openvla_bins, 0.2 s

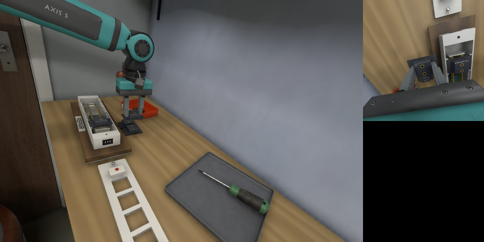R -176 -32 596, -19 87 45, -80 13 -58, 39. Camera 389, 19 -87 -45

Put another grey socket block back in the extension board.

96 116 125 128 128 128 77
